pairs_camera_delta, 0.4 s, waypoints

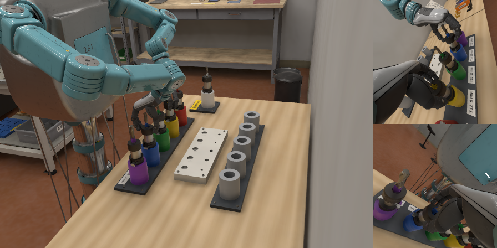R -130 13 1162, 6 88 48, -86 -19 47, 47, tips 15 15 124, 24 77 125, 6 78 125. L -68 -78 1329, 6 88 48, -45 -41 79, 48, tips 16 -15 124, 24 -78 125, 6 -78 125. Base. Camera 702, -6 -88 -47

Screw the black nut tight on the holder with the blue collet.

R: position x=+0 y=+1 z=+0 rotation rx=-3.5 ry=-42.2 rz=-22.8 grip=-5 thumb thumb_x=+0 thumb_y=+5 thumb_z=+0 index index_x=+0 index_y=-4 index_z=+0 middle middle_x=+0 middle_y=-4 middle_z=+0 | L: position x=+2 y=+0 z=-2 rotation rx=-3.5 ry=-42.9 rz=-23.9 grip=-5 thumb thumb_x=+0 thumb_y=-5 thumb_z=+0 index index_x=+0 index_y=+4 index_z=+0 middle middle_x=+0 middle_y=+4 middle_z=+0 | base forward=+0 left=+0 turn_left=+0.0
